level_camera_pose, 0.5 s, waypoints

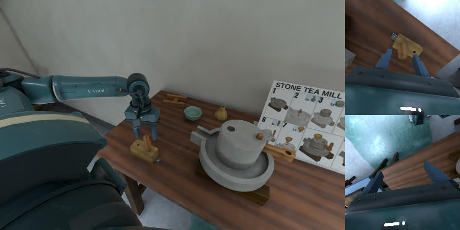R 461 230 -103, 0 100 0, -74 0 68, 110. L -101 408 394, 1 100 -1, -98 1 20, 56. Base. Head 42 38. Camera 540, 0 62 79, 100 0 0
R615558224500600500426500568110 L475602348501600499402501520056 B500500500 E500500

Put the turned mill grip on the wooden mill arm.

L475610348501600499402502519056
